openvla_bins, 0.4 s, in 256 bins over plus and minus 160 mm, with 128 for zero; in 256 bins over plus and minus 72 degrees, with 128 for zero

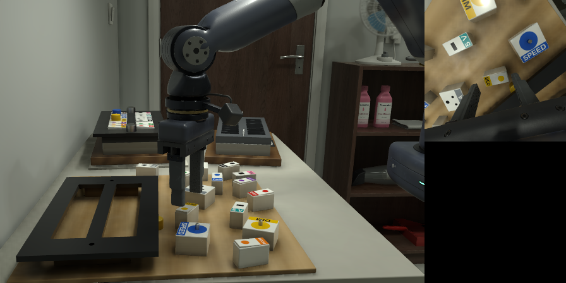R -40 80 703, -2 97 23, -38 21 -90, 56. Base. Camera 308, 2 -97 -23

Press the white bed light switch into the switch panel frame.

128 144 132 127 129 129 129 128 128 128
